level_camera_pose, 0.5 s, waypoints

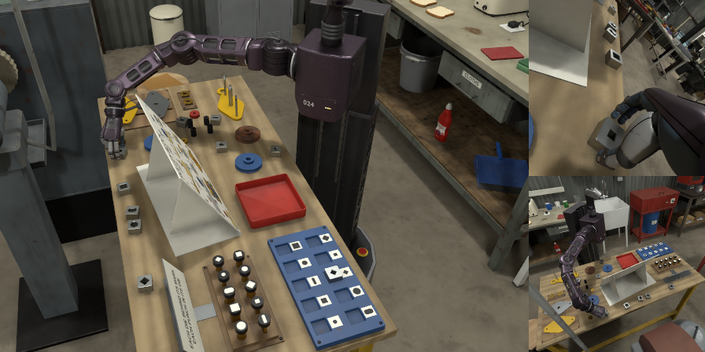R -475 999 1298, 0 100 0, -12 0 -99, 46, tips 12 10 105, 20 69 106, 5 69 106, -8 34 55, -18 33 50. Base. Camera 1843, 0 65 76, 100 -1 0
R381750574500600500488500401046t500500500i500500500m500500500r500500500l500500500 B500500500

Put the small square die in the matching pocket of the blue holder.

R381750574500600500488500401034t500501500i500489500m500489500
